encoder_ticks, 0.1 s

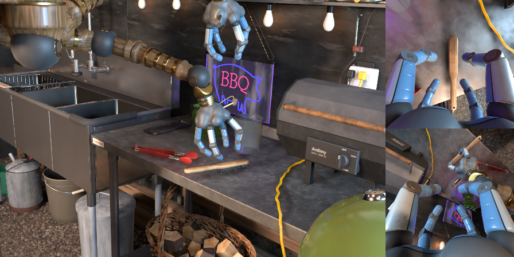R joints -40 110 76 108 88 93 33, 695 -362 450, 35 6 -93, 20 97 13, 66, tips 0 -43 179, 42 0 179, 0 42 179, -42 0 179. L joints -10 85 -101 65 -103 61 20, 734 -316 86, 26 -22 -94, 47 -82 32, 90, tips 0 54 179, 55 0 179, 0 -55 179, -55 0 179. Torso joints 396. Camera -433 -1380 637, 66 69 -29, 73 -68 3
1589,3294,2907,3280,3046,3107,2421,66,0,-43,179,42,0,179,0,42,179,-42,0,179,1938,3013,894,2786,879,2747,2277,90,0,54,179,55,0,179,0,-55,179,-55,0,179,396

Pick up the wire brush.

1589,3294,2908,3280,3046,3107,2421,65,0,-43,179,42,0,179,0,42,179,-42,0,179,1914,3000,895,2750,879,2738,2276,90,0,55,179,54,0,178,0,-54,178,-54,0,178,396
